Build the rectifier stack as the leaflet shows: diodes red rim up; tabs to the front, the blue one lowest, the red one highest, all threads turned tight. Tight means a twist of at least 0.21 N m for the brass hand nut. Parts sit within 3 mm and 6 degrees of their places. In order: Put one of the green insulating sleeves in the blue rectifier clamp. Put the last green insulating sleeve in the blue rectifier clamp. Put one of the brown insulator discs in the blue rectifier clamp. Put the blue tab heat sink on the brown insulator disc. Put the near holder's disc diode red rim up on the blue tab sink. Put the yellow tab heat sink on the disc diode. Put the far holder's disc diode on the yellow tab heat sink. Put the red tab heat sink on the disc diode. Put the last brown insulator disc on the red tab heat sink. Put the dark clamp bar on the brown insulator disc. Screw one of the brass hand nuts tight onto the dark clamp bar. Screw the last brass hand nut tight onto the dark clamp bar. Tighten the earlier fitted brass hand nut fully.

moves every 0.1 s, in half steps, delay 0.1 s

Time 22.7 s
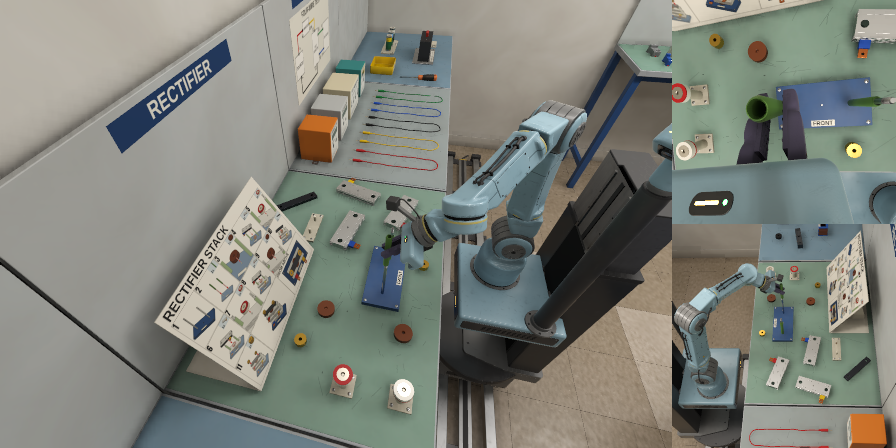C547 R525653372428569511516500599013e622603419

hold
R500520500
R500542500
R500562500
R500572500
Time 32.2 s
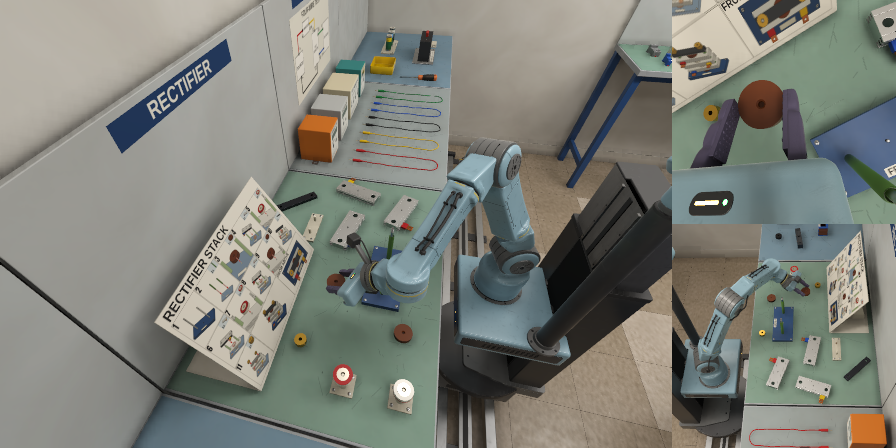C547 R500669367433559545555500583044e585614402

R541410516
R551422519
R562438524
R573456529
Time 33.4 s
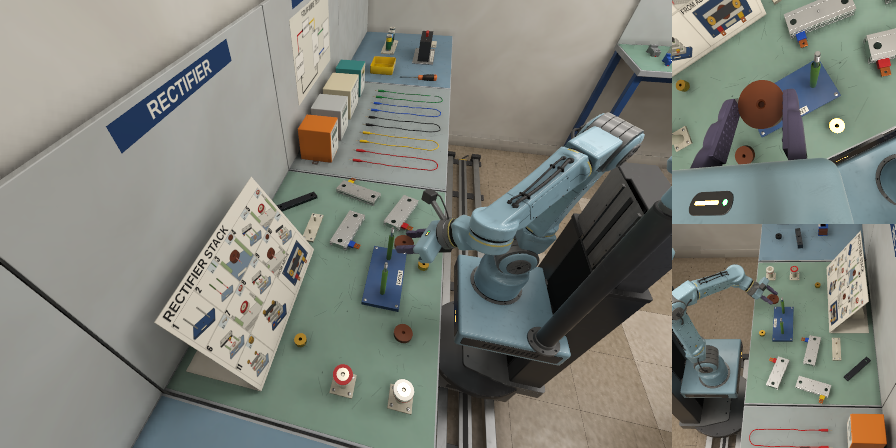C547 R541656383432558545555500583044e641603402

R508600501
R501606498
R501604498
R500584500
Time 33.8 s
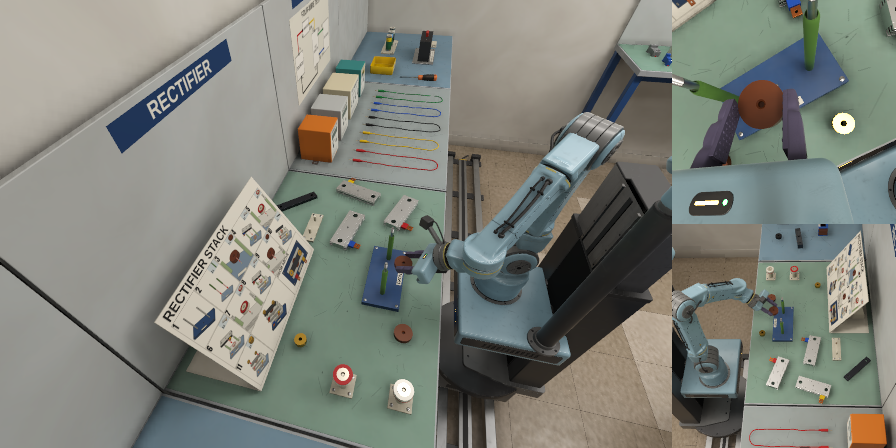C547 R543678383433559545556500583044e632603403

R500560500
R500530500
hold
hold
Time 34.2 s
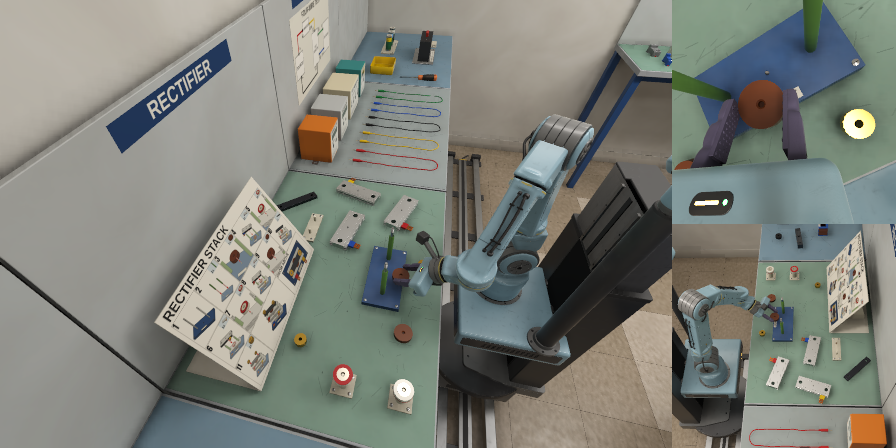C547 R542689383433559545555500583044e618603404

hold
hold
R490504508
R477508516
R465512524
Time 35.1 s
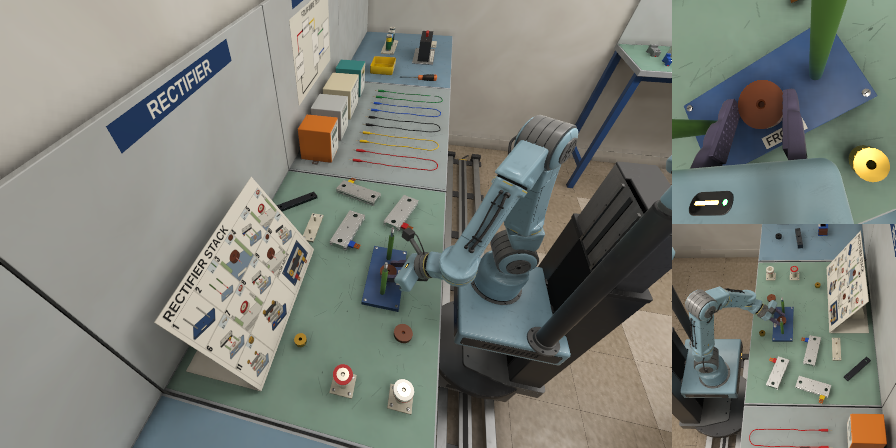C547 R534692389433559545556500583044e610605406

R499516502
R501510498
hold
hold
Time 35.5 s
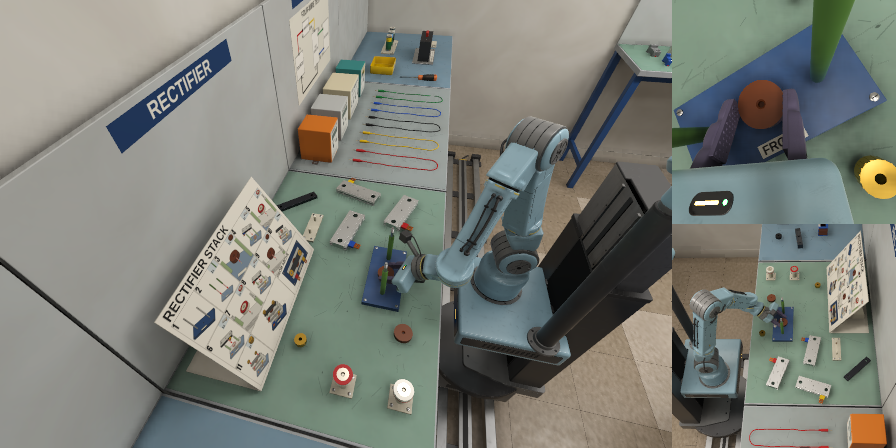C547 R533695390432558545556500583044e607605406

R500500500
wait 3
R500500500500500500514
hold
hold
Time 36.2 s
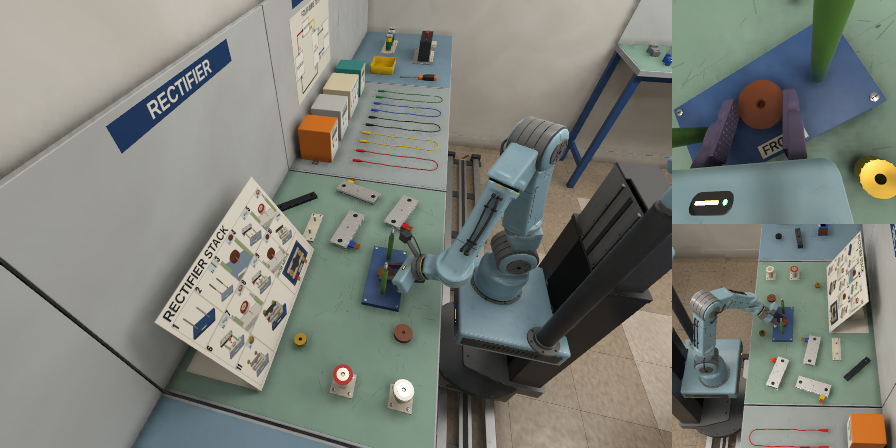C547 R533695390433559545556500583047e607605406

hold
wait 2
R504498502
R513492501
R528478491
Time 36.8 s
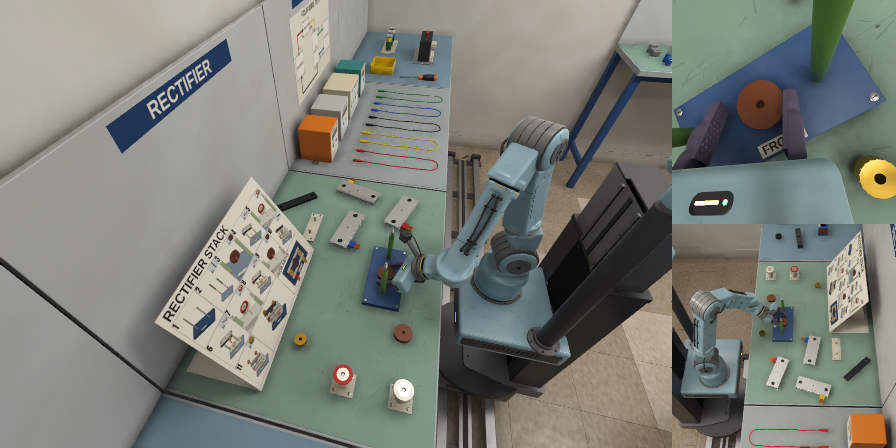C547 R534695390433559545556500583059e608605406

R543460478500500500513
R556442479
R560428488
R564418498
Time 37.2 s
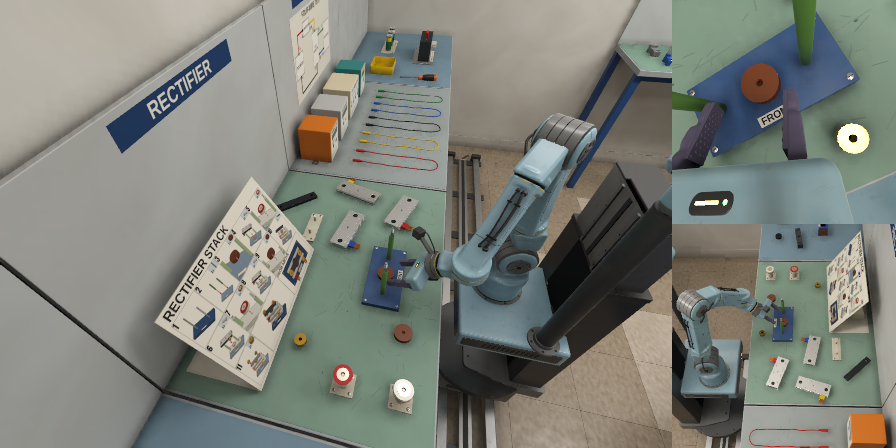C547 R542687387432559545555500583069e623603404

R566412504
R565412507500502500500
R558416509500506500500
R549426513499514497500
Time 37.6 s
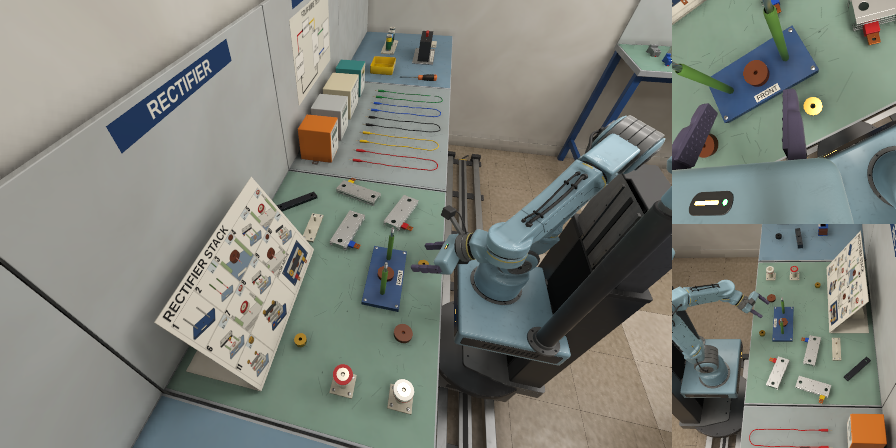C547 R557668387432558545555500583072e655605402

R535440520498522495500
R516456527496534494500
R502466534495546496500
R486482540494556495500
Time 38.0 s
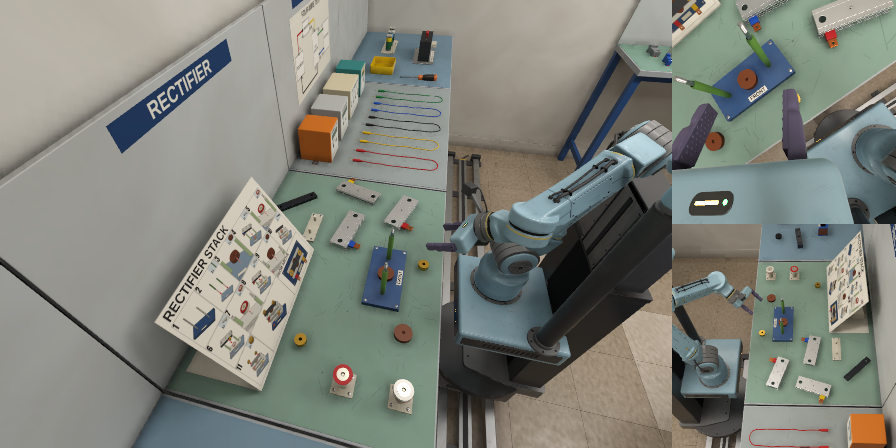C547 R565655391442561554568500573072e664608402

R476494544492564494500
R469500545492570494500
R467502544489572495500
R466504542488572497500
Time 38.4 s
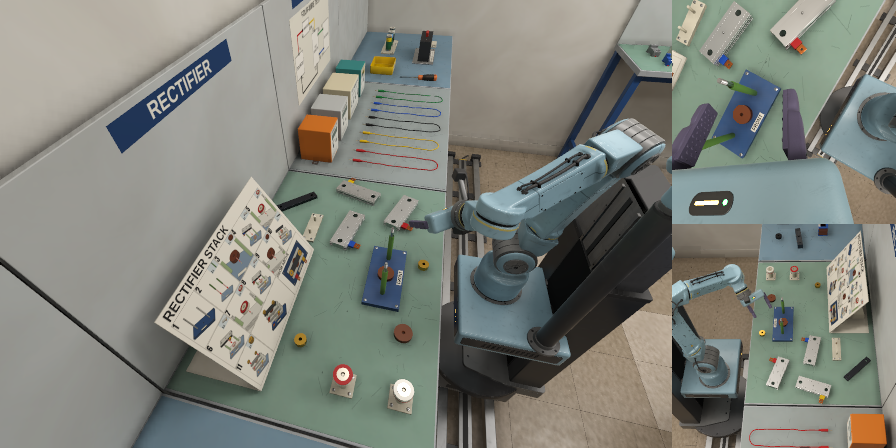C547 R560652400474567570594500535072e646604399

R466504542489570500500
R461508537491564500500
R456516535491556500500
R447528531493544501500
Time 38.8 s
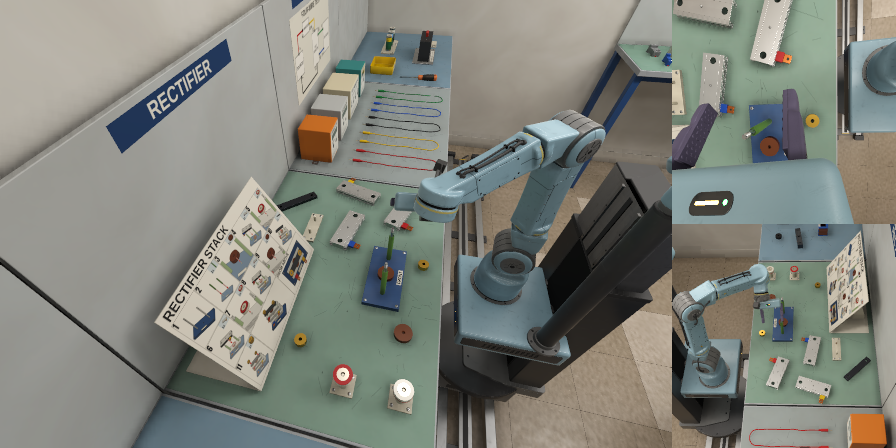C547 R553653409511573567599500483072e620603407

R441538528495534502500
R431548526497522501500
R423556524500510500500
R417564519500504500500
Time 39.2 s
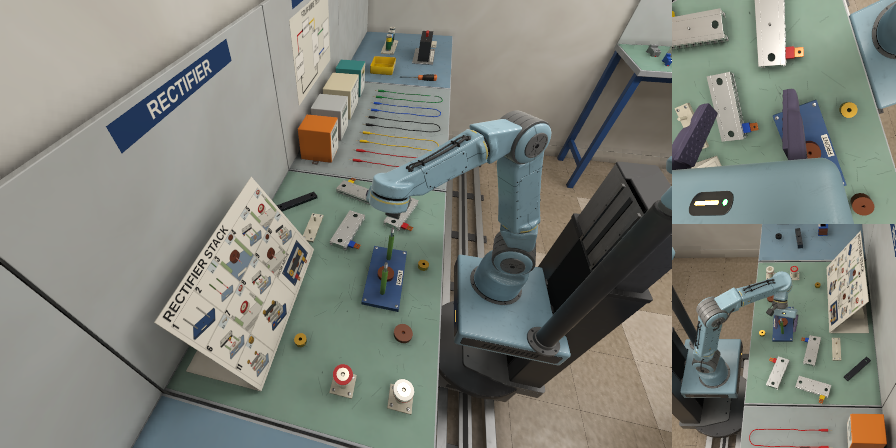C547 R539661415528576558590500457072e599608416

R416568521
R414568520
R417566519
R432554515e433546516
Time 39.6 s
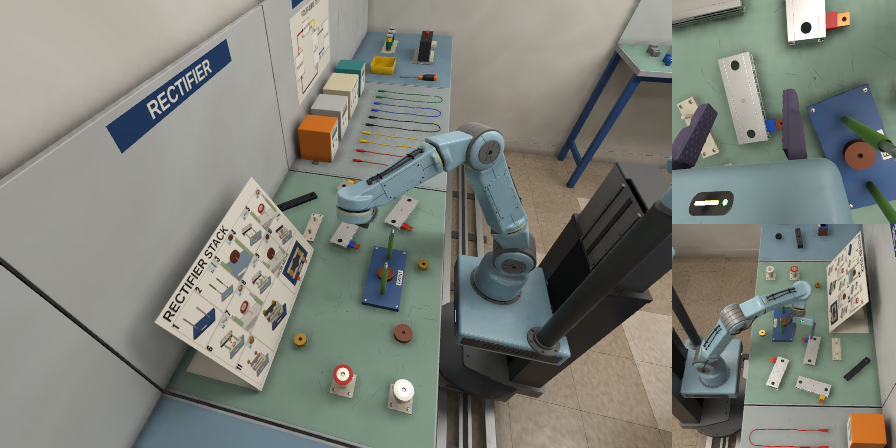C547 R521675420529576558589500455072e579617421

R452538513
R475518506
R491506500
hold
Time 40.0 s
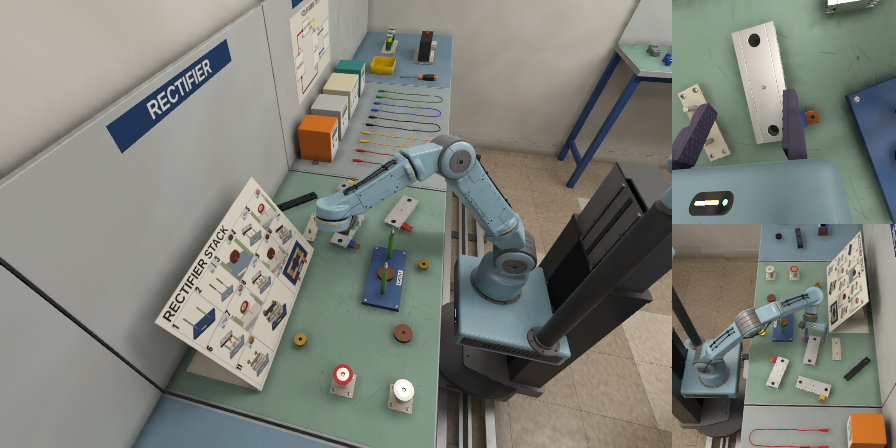C547 R510684423529576558589500455072e568625423

hold
R505510504483498508500
R507520508467498516500
R507524514455500521500
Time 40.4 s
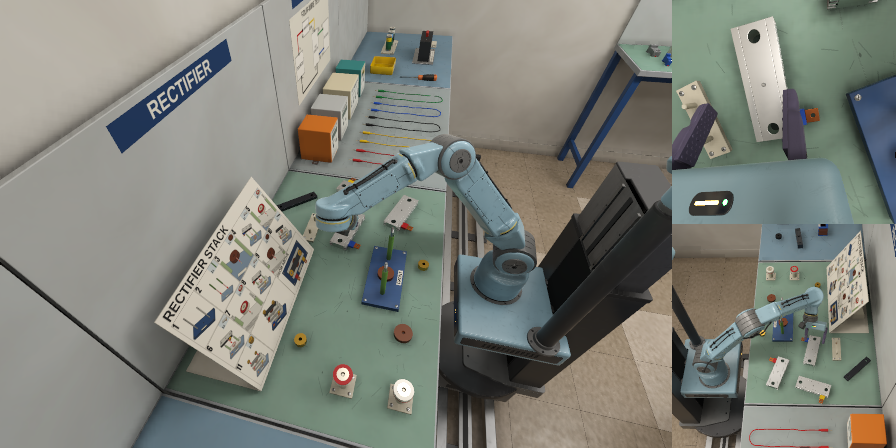C547 R510685422527580554590500456072e570625425

R507528510449500525500
R508530510446500528500e558496594
R509530509446498528500
R505532509458500520500
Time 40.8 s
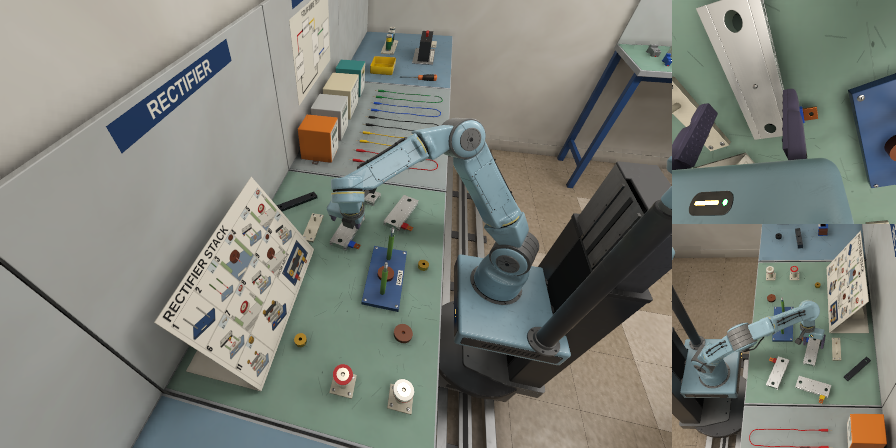C547 R512691425511597522590500457072e580623443

R502532505473500512500
R497534501487500505500
R498528504
R497518501
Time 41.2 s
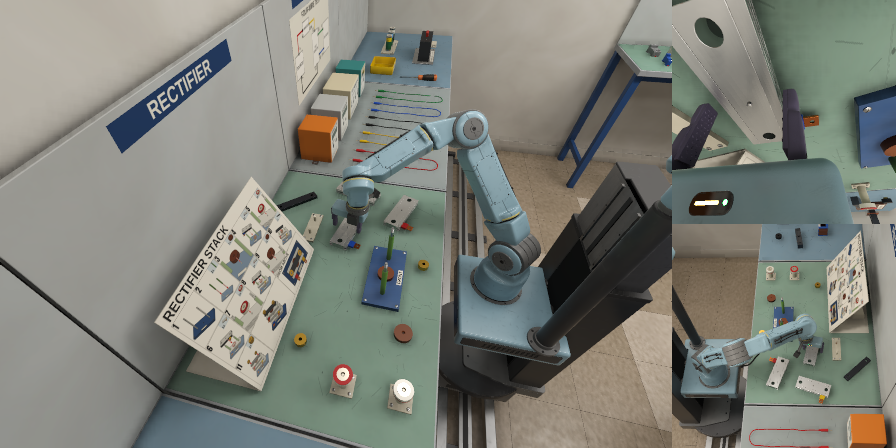C547 R512698426500600500590500457072e585625454

R495508502500500500460
R497502503500500500460
R499500502500500500460
R500500500500500500460
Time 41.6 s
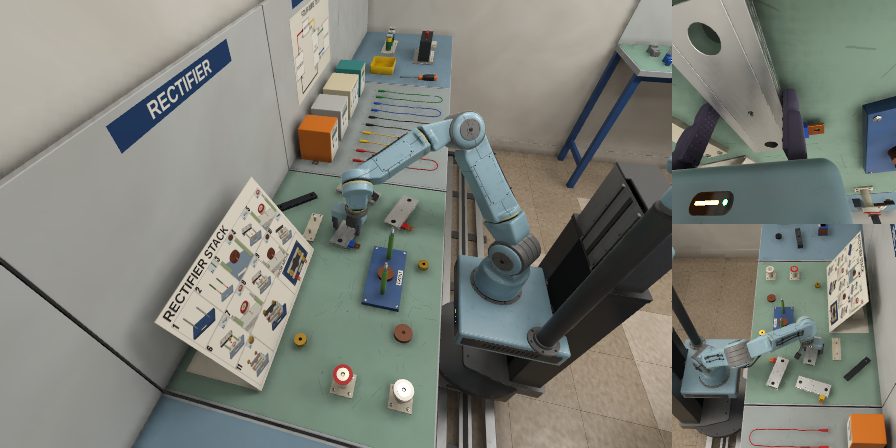C547 R511700427500600500590500457063e584626455

R500500500500500500490
R500500500500500500490
R500500500500500500490
hold
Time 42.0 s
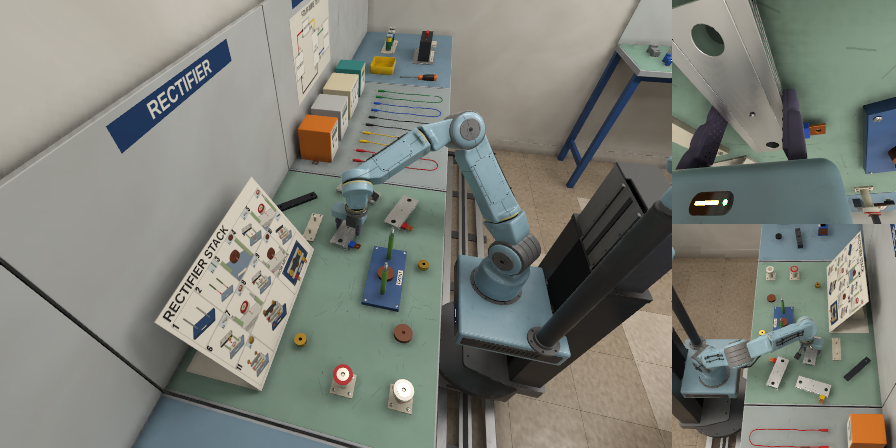C547 R511700427500600500590500457055e584626455

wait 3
R500488500
R501474498
R502450495499498502500
R507426490499494502500e523478484
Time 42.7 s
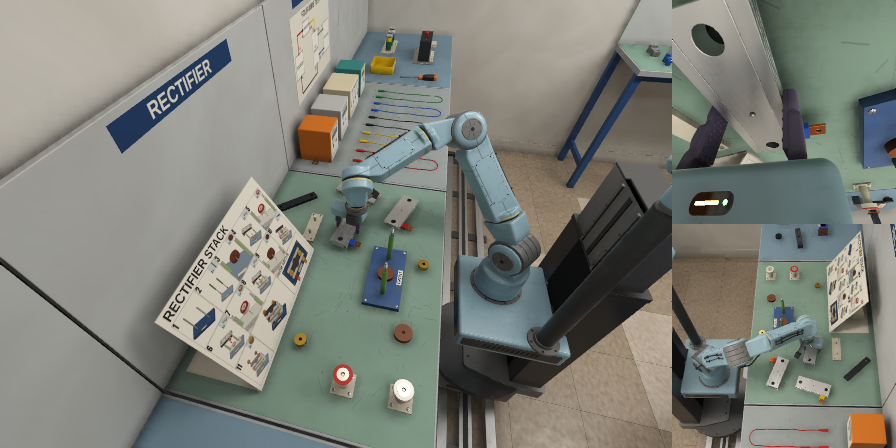C547 R511697427501600500590499457055e585625454

R512408483502492501500e527472475
R515398476502490501500
R519390467500488500500
R521390463500488500500
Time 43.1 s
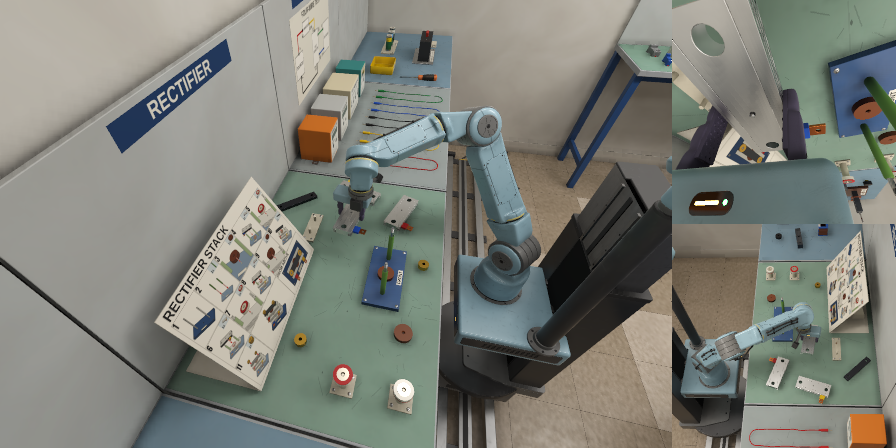C547 R514677422500600500593500463055e591619449

R523414458500488500500
R527444455500490500500
R537472442500490500500e524482476
R546490428500490500500
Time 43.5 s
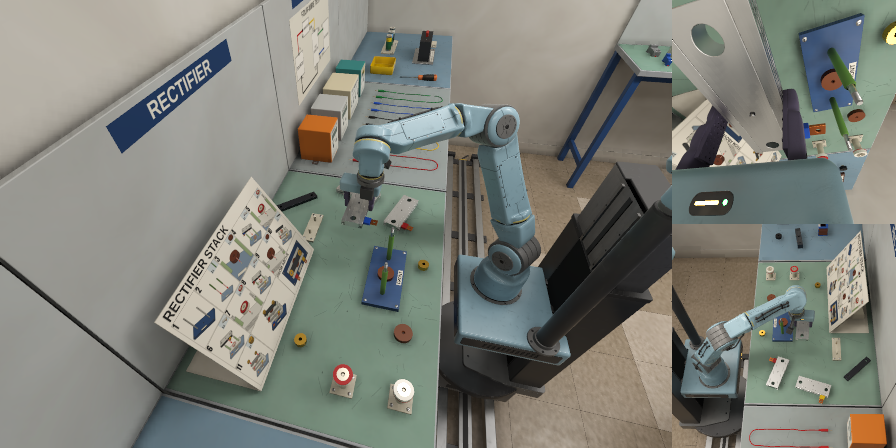C547 R520660413500600500596500471055e597613440

R542498436500492500500
R530498452
R515498476500498500500
hold
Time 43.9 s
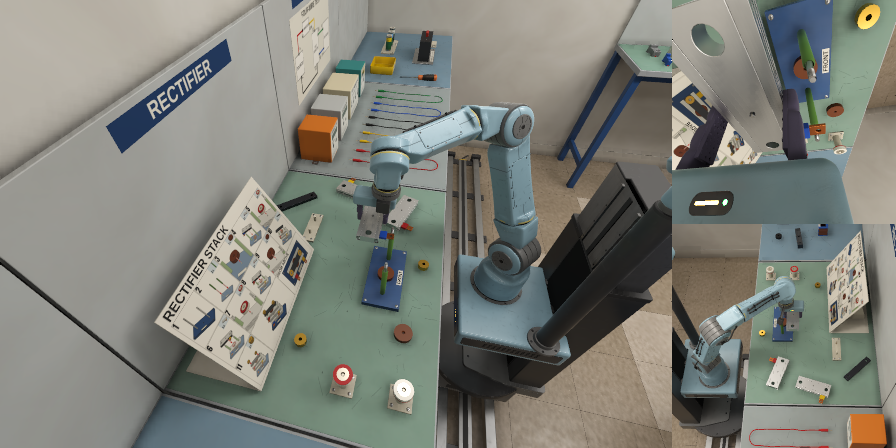C547 R528660400500600500597500476055e602610435

hold
hold
R508500488
R514502474
R522502462
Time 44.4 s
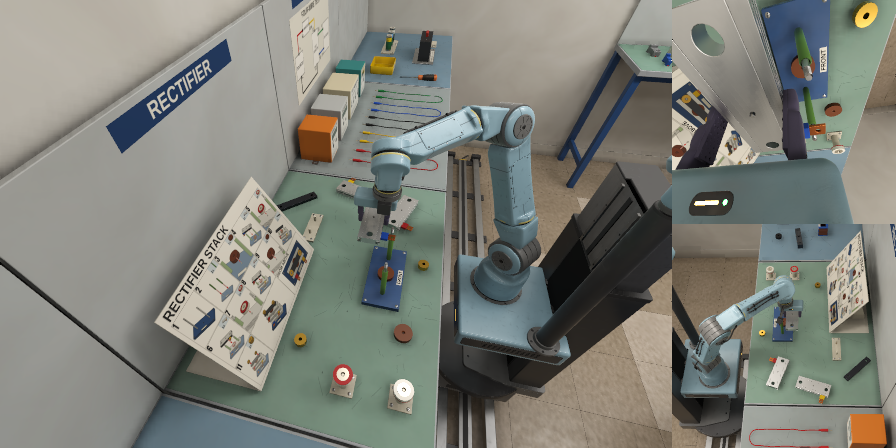C547 R529660399501600500597499476055e602609434

R525502454
R529502451
R526504452
R523508460
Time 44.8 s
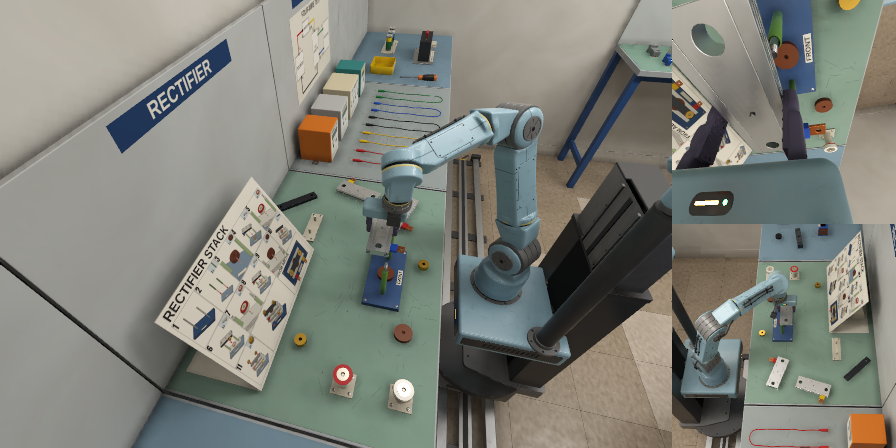C547 R534661390500600500597500476055e605608429

R517514468e500500496
R509522484e494502504
R502526496e493502506
R500530500e493504506
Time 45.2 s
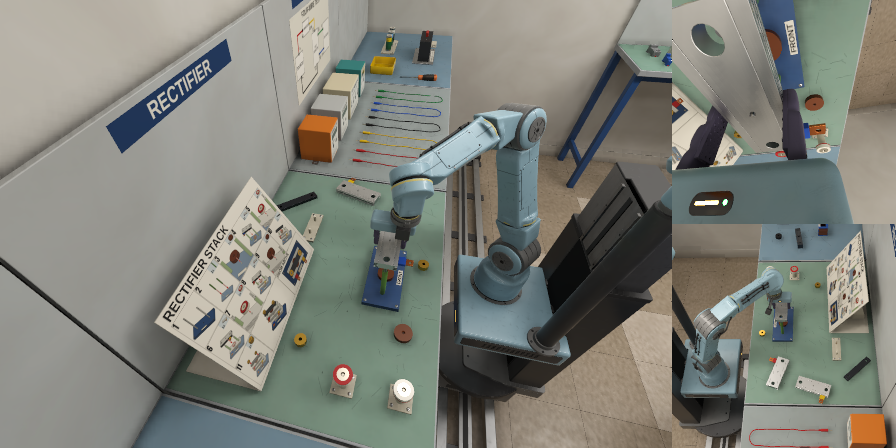C547 R538665383500600500597500476055e605607428

R500530500e493504506
R500524500e494502504
R502518501e497500503
hold
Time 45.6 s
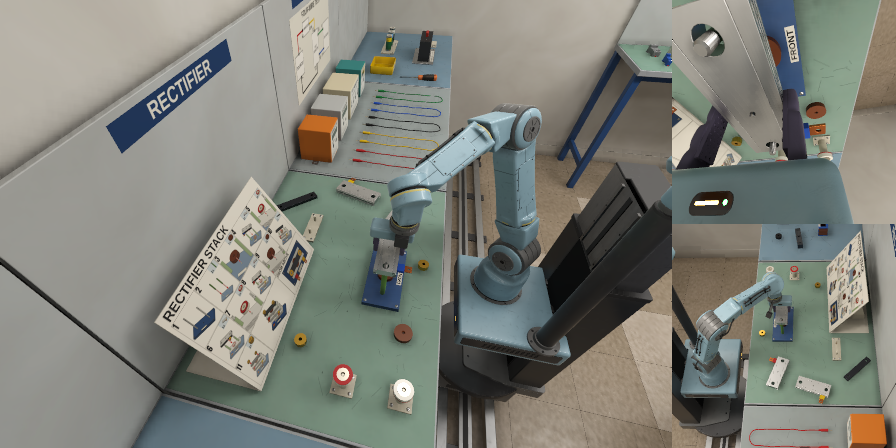C547 R538671383501600500597499477055e603608429

R500500500
hold
hold
R500516500
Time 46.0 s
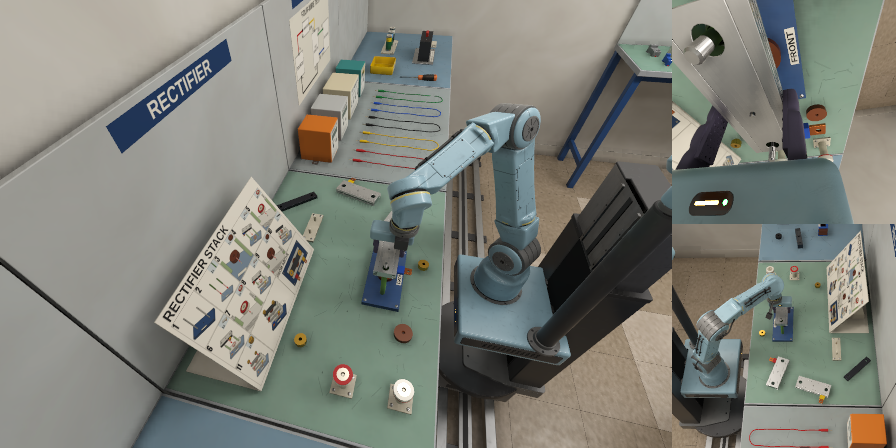C547 R538673383500600500597500476055e603608429

R500536500
R499554502
R500562500
R500564500
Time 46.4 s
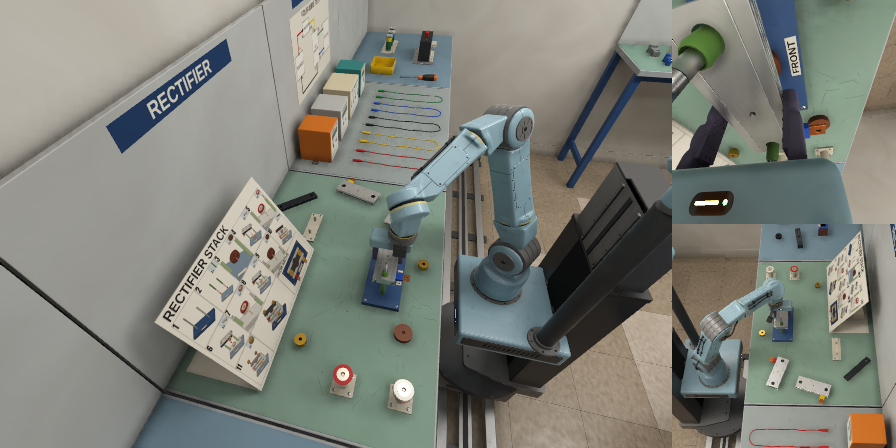C547 R538682383501600500597499476055e600609431

R500558500
R500540500
R500524500
R500510500
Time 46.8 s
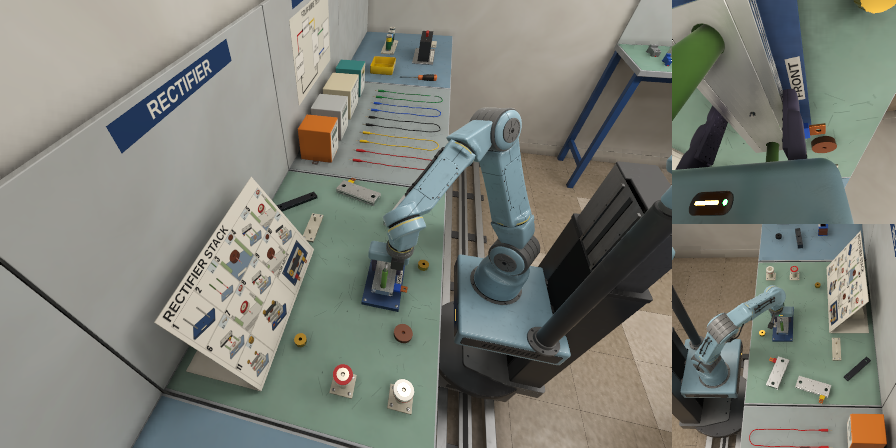C547 R538693383501600500597499476055e595612432

hold
hold
R500498500
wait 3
R500500500500500500513
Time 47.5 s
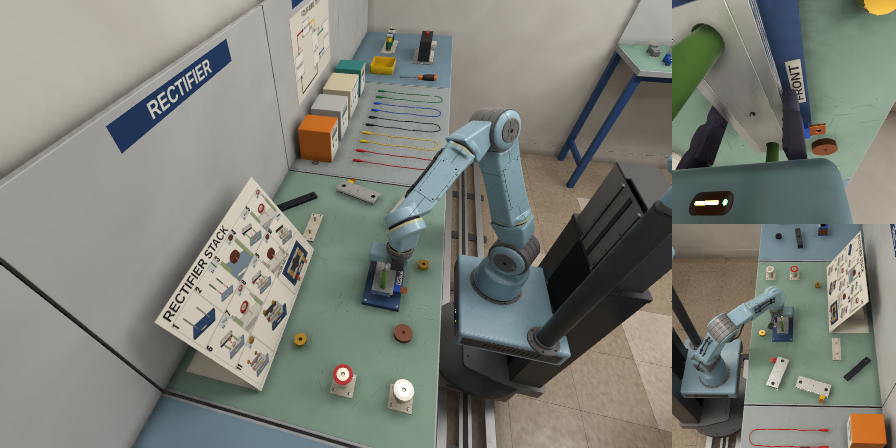C547 R538694383500600500597500476055e594612433

hold
hold
hold
hold
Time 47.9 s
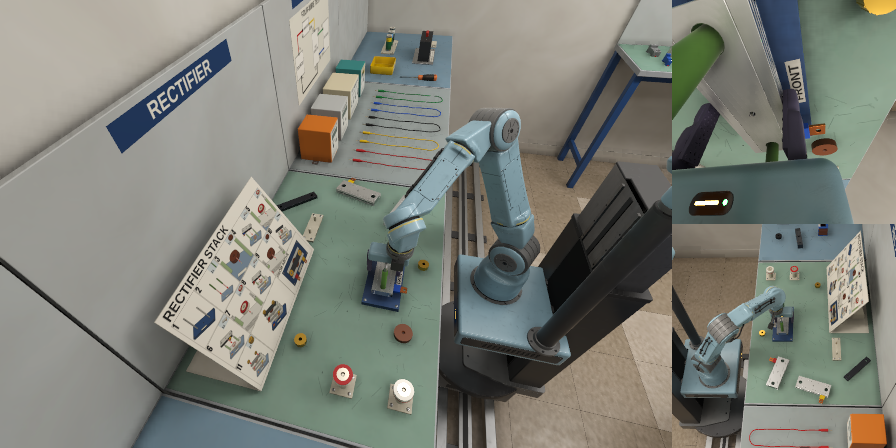C547 R538694383500600500597500476068e594612433

hold
R503498499
R507492499
R511474496500502500500
R515458491500508500491
R539458478498524499500
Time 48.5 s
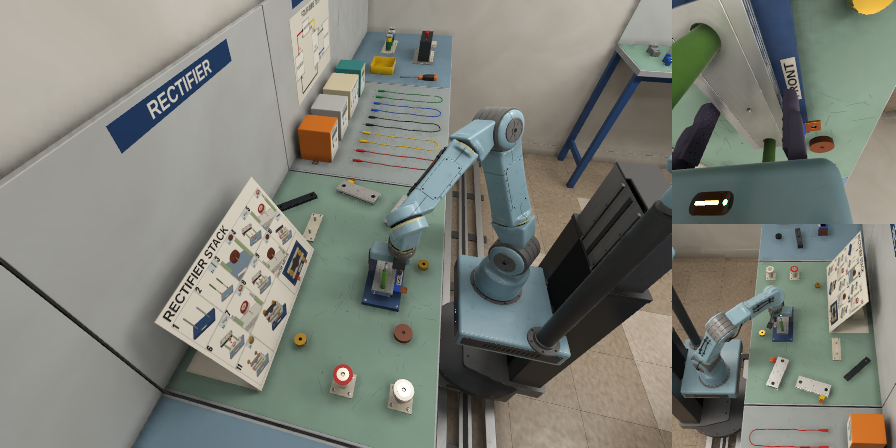C547 R539691382500600500597500476068e597611432

R562466460497538501500
R566478451497542501500
R556486453498542499500e563480443
R546488446498544499500e541490457
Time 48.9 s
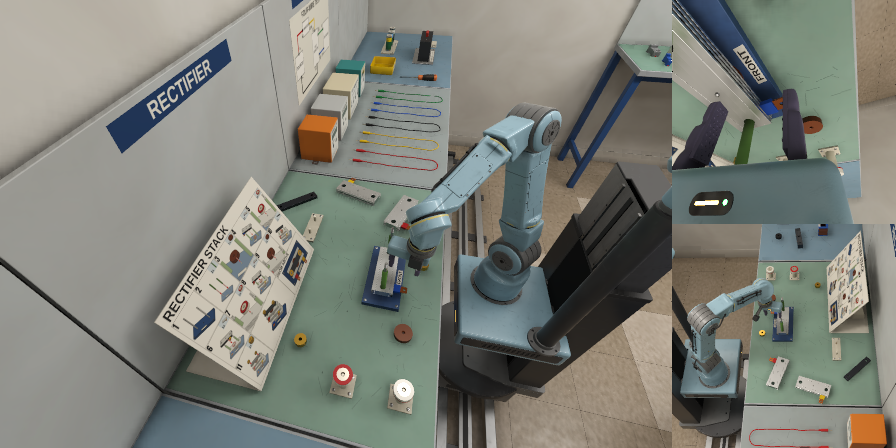C547 R550684375499600499589500454059e612605420

R537488433499546502500e525494459
R523488434499542502500e514498460
R512490449497530501500e497500479
R502496466498518499500e478502501
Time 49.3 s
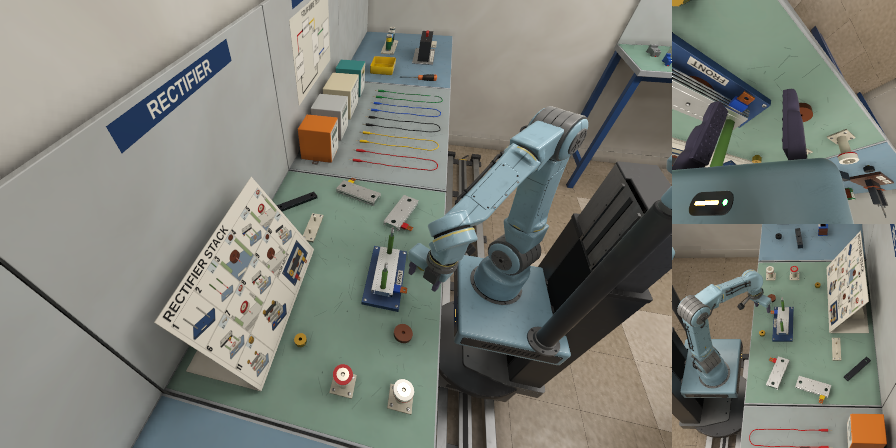C547 R558681362498600498568500427059e619603411

R497498472500514500500e466504511
R498496471500514500500e464506512
R499496473500516500500e466508511
R499498473500516500500e468508507
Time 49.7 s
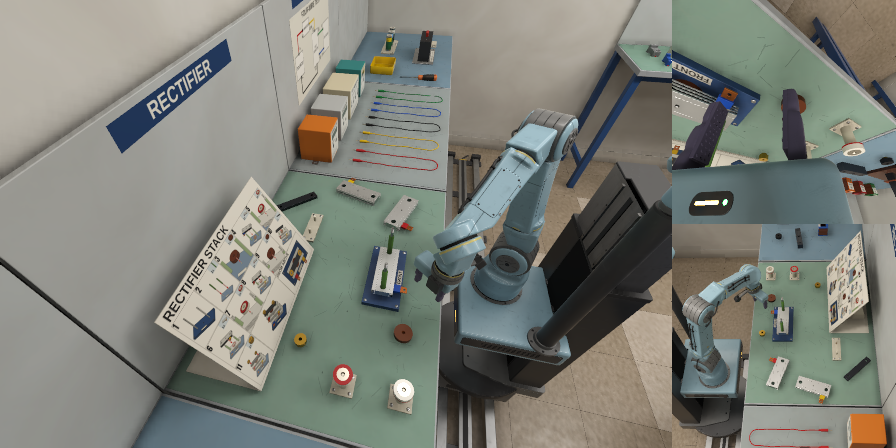C547 R558680355498600498558500419059e613604412

R498496466499518502500e461510504
R491492448499528502500e434516501
R486492430499536502500e415526490
R479494420499542502500e406534475
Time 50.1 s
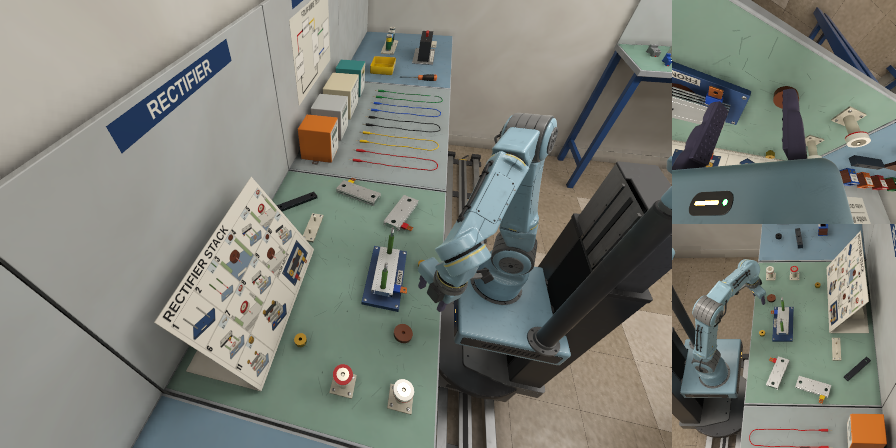C547 R557679346497600498544500410059e603606413

R474492416499546502500e414536457
R466492414499550502500e433534439
R463492413498550504500e446534425
R459492411500550504500e454536418
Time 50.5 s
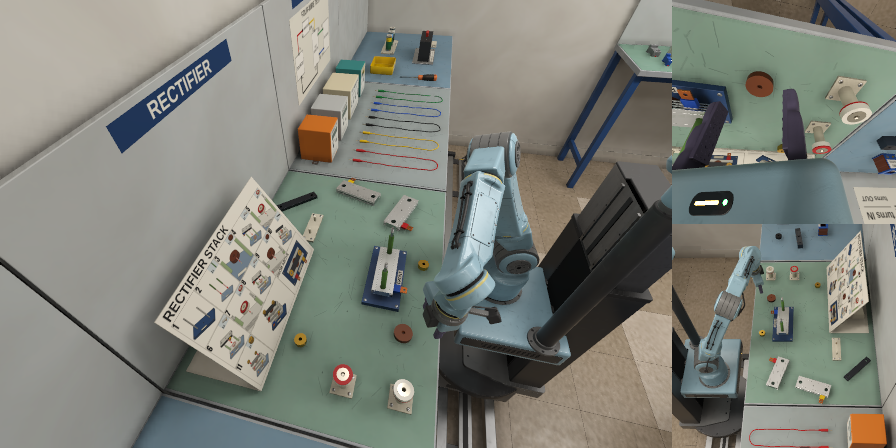C547 R552677329495600499512500401059e585614404

R455494409501552503500e458542408
R455494409499552502500e466548406
R455492411498552504500e472552402
R458492417500548504500
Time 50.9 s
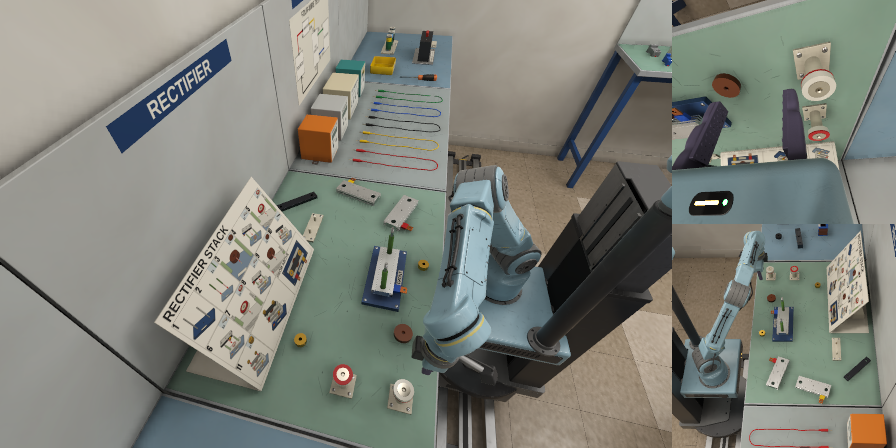C547 R542676309494600502472500404059e575623384

R466496434501538503500
R477498454499526502500
R488498479499512502500
R496498494
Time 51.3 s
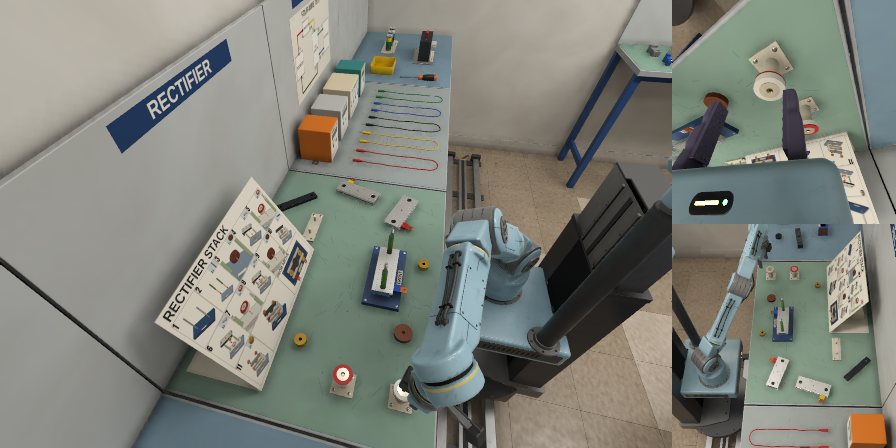C547 R535675295493600505446500416059e573633366

R500498500
R500498500500500500500
hold
hold
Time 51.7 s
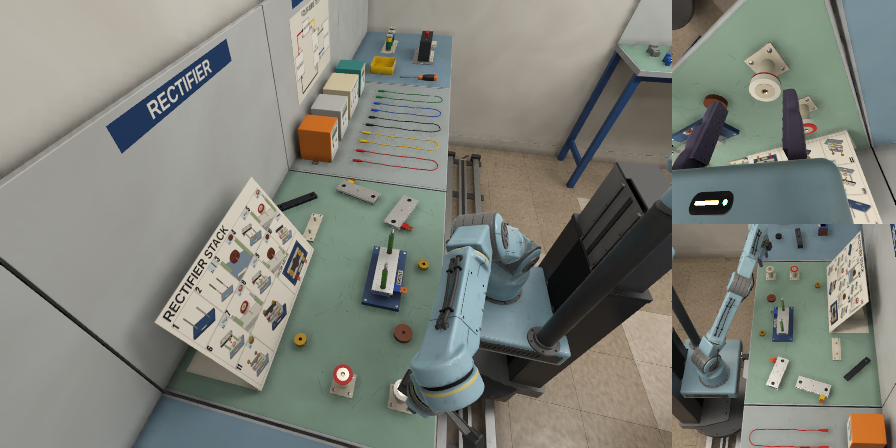C547 R534674294493600505444500417059e573634364

R498510504508500512500
R495518506517500525500
R494524508525500538500
R488530512530500545500
